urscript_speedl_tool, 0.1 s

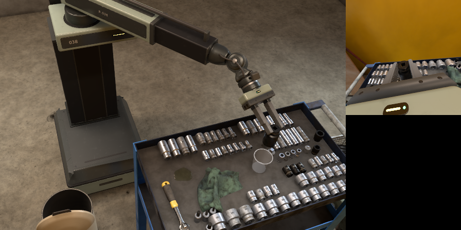R 390 943 794, 47 40 -79, -86 -1 -52, 35. Camera 2063, 4 75 66, 100 -5 0

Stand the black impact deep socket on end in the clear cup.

speedl(in_tool([-0.095, -0.002, 0.040, 0.00, 0.00, 0.00]), a=5)
rq_move(255)
